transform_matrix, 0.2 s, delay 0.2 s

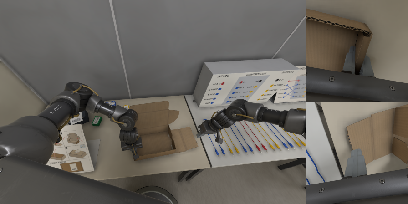R 514 -183 867, -5 33 -94, -41 86 32, 0. L 354 191 813, 0 1 -100, -40 91 1, 9. Base. Camera 125 14 1544, 65 16 -74, 23 -97 0
right matrix: -0.913 -0.406 -0.045 0.514 -0.397 0.856 0.331 -0.183 -0.096 0.320 -0.942 0.867; gripper: 0.000
left matrix: -0.914 -0.405 -0.001 0.354 -0.405 0.914 0.007 0.191 -0.002 0.007 -1.000 0.813; gripper: 0.009
base: 0.000 0.000 0.000

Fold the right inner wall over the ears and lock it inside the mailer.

right matrix: -0.915 -0.331 -0.232 0.525 -0.404 0.752 0.521 -0.201 0.002 0.570 -0.822 0.798
left matrix: -0.913 -0.408 -0.003 0.354 -0.408 0.913 0.003 0.192 0.002 0.004 -1.000 0.805; gripper: 0.004
